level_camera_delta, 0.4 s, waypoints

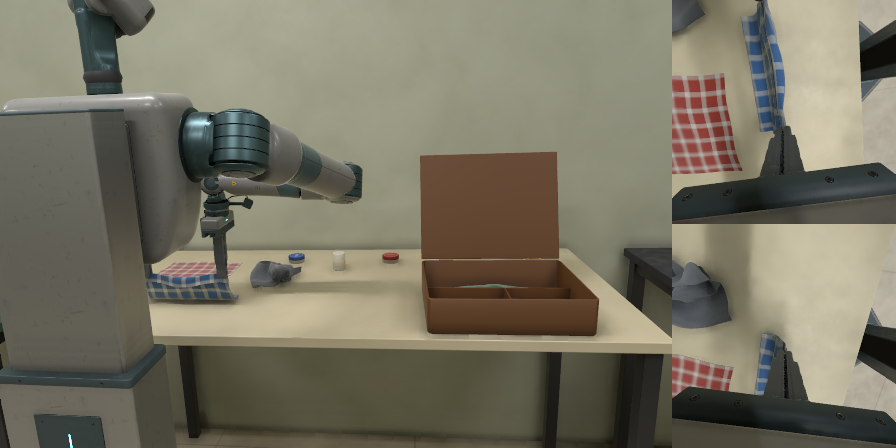R -332 440 1347, -2 100 1, -13 1 -99, 2. L -552 441 1375, 2 100 0, -13 1 -99, 2. Base. Camera 535, -1 23 97, 100 4 0

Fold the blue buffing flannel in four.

R497422479499500500501 L497422479499500500501 B500500500
